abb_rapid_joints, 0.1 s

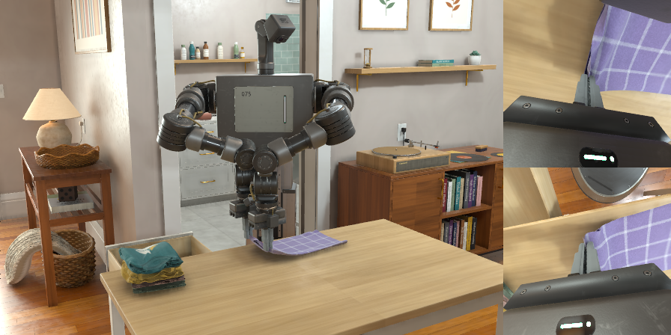R joints 80 3 -111 108 -71 -16 157, 371 -31 856, -1 2 -100, -60 80 2, 2. L joints 84 3 -114 88 -67 -4 32, 472 45 854, -2 2 -100, -60 80 3, 2. Torso joints 806. Base. Camera 2051 207 1445, -97 -13 -21, -13 99 -1
T_ROB_R: MoveAbsJ [80.0,2.6,-111.0,108.1,-71.0,-15.7,157.3], vmax, fine, tool0;
T_ROB_R: g_MoveTo 2.4;
T_ROB_L: MoveAbsJ [83.8,2.7,-114.0,88.1,-66.6,-4.3,32.5], vmax, fine, tool0;
T_ROB_L: g_MoveTo 2.1;
Set_torso [806.0];
Set_base [0.0,0.0,0.0];

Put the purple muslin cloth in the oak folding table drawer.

T_ROB_R: MoveAbsJ [80.6,2.6,-110.5,108.7,-71.7,-15.0,158.0], vmax, fine, tool0;
T_ROB_R: g_MoveTo 0.2;
T_ROB_L: MoveAbsJ [84.5,3.0,-113.5,89.0,-67.4,-4.0,33.1], vmax, fine, tool0;
T_ROB_L: g_MoveTo 0.0;
Set_base [0.1,0.0,0.0];
